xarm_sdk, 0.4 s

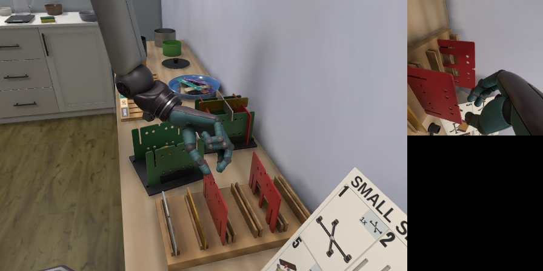R 550 -177 165, 4 -77 -63, 100 4 2, 15, tips 15 32 125, 24 62 125, 6 62 125, -10 40 66, -21 39 59. Camera 365 -628 553, 28 79 -54, 95 -32 3
arm.set_servo_cartesian([549.8, -176.7, 165.2, 178.1, 50.8, 90.8])
arm.set_gripper_position(137)
arm.move_thumb(15.0, 31.8, 124.5)
arm.move_index(24.0, 62.3, 125.4)
arm.move_middle(6.3, 62.2, 125.0)
arm.move_ring(-10.0, 40.4, 66.0)
arm.move_little(-21.2, 38.6, 59.1)

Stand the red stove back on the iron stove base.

arm.set_servo_cartesian([551.1, -183.6, 157.6, 178.1, 50.9, 88.1])
arm.move_thumb(15.4, 31.3, 124.7)
arm.move_index(23.6, 61.9, 124.7)
arm.move_ring(-10.0, 40.4, 66.2)
arm.move_little(-21.1, 38.8, 58.2)
